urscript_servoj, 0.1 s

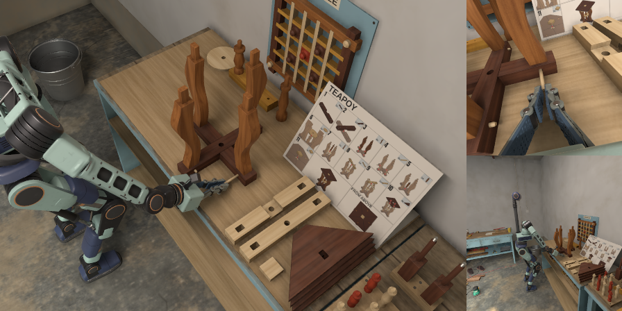R joints 96 75 31 90 65 31 30, 412 -488 34, 85 -1 -53, 0 -100 1, 6. Torso joints 348. Base. Camera -38 -1112 1247, 37 46 -81, 79 -61 1
servoj([1.6765, 1.3169, 0.5331, 1.5629, 1.1398, 0.5495, 0.5295])
rq_move(243)
set_torso([0.348])
set_base([0.000, 0.000, 0.0000])

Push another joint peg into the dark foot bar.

servoj([1.6486, 1.3257, 0.5456, 1.5457, 1.1542, 0.5286, 0.5344])
rq_move(255)
